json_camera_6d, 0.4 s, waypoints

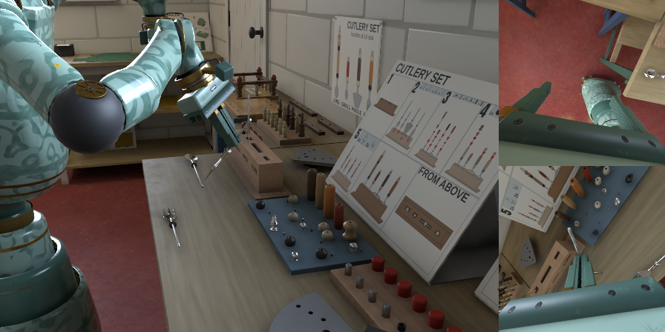R -32 -51 955, 48 80 36, -43 58 -69, 3. L -258 -268 1421, 1 94 33, 24 32 -92, 110. Base. Camera 402, -1 -94 -33
{"right": {"position": [-0.032, -0.051, 0.955], "rotation": [0.763, -0.175, -0.622, -0.433, 0.575, -0.694], "gripper": 0.003}, "left": {"position": [-0.258, -0.268, 1.421], "rotation": [0.970, -0.087, 0.226, 0.242, 0.318, -0.917], "gripper": 0.110}, "base": [0.000, 0.000, 0.000]}

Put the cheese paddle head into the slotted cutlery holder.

{"right": {"position": [-0.029, -0.113, 1.008], "rotation": [0.705, -0.563, -0.432, -0.095, 0.528, -0.844], "gripper": 0.000}, "left": {"position": [-0.258, -0.268, 1.421], "rotation": [0.970, -0.088, 0.226, 0.242, 0.317, -0.917], "gripper": 0.110}, "base": [0.000, 0.000, 0.000]}
